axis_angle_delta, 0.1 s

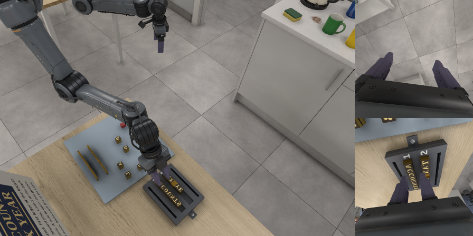R 419 -709 80, 20 -36 -91, 87 49 0, 29. L 545 18 75, 0 0 -100, 0 100 0, 94. Base. Camera 329 -1063 932, 19 56 -80, 97 -23 7

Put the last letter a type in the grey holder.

right position: -3.9 2.8 -0.1; rotation: -0.88 -0.36 -0.30 1.7; gripper: 3.6
left rotation: 0.20 -0.98 -0.08 0.1
base: 0.0 0.0 0.0
